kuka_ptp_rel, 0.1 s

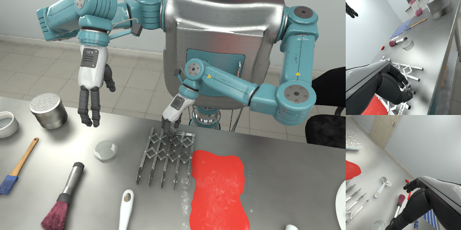R joints 102 55 -63 116 -106 98 -125, 486 -247 277, 0 0 -100, 100 0 0, 96, tips 15 -12 123, 21 106 124, 4 106 125. L joints 85 0 -98 118 38 -89 90, 335 -107 36, 0 0 -100, -87 49 0, 21, tips 15 -29 125, 21 -64 126, 4 -64 126. Torso joints 312. Camera 854 -2 687, -66 -13 -74, -20 98 0

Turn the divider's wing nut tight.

L: GRIP(12.3)
L: SET_thumb({thumb_x 0.1, thumb_y -2.9, thumb_z 0.0})
L: SET_index({index_x 0.0, index_y 3.5, index_z 0.0})
L: SET_middle({middle_x 0.0, middle_y 3.0, middle_z 0.0})
